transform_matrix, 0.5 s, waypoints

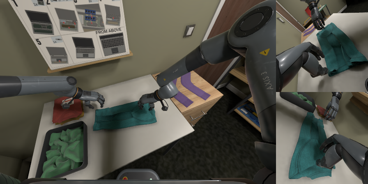R 495 -51 62, 1 1 -100, 28 96 2, 36, tips 17 20 124, 26 73 125, 6 73 125, -15 73 121. L 501 267 77, 1 -3 -100, -32 95 -3, 38, tips 17 -20 123, 26 -73 125, 6 -74 125, -15 -74 121. Base. Head 0 49. Camera 129 0 639, 66 0 -75, 0 -100 0
right matrix: -0.960 0.280 0.013 0.495 0.281 0.960 0.012 -0.051 -0.009 0.015 -1.000 0.062; gripper: 0.036; thumb: 0.017 0.020 0.124; index: 0.026 0.073 0.125; middle: 0.006 0.073 0.125; ring: -0.015 0.073 0.121
left matrix: -0.947 -0.320 0.014 0.501 -0.321 0.947 -0.028 0.267 -0.004 -0.031 -1.000 0.077; gripper: 0.038; thumb: 0.017 -0.020 0.123; index: 0.026 -0.073 0.125; middle: 0.006 -0.074 0.125; ring: -0.015 -0.074 0.121
base: 0.000 0.000 0.000
head: 0.000 0.849

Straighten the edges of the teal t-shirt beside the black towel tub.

right matrix: -0.637 0.771 -0.013 0.523 0.771 0.636 -0.019 -0.038 -0.006 -0.022 -1.000 0.052; index: 0.026 0.074 0.125; middle: 0.006 0.072 0.125
left thumb: 0.017 -0.019 0.123; ring: -0.015 -0.073 0.121
